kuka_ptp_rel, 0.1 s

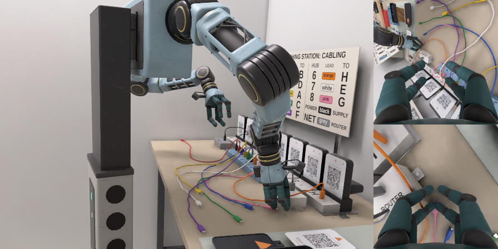R joints 9 66 -62 116 20 -60 -155, 327 -299 23, 27 -11 -96, -76 -64 -14, 6, tips 19 -11 131, 19 11 131, -19 5 128, -19 -8 129. L joints 3 46 -28 128 74 -70 -47, 330 63 215, -1 -71 -71, 0 71 -71, 38, tips 18 27 131, 19 -27 131, -19 -27 131, -19 27 131. Torso joints 840. Base. Camera -282 -970 407, 40 90 -18, 91 -40 3

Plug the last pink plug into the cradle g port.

R: PTP_REL {A1 0.16, A2 0.62, A3 0.20, A4 1.10, A5 0.48, A6 -0.57, A7 0.03}
R: GRIP(6.8)
L: PTP_REL {A1 -0.09, A2 0.06, A3 0.03, A4 0.10, A5 -0.02, A6 0.05, A7 0.02}
L: GRIP(43.7)
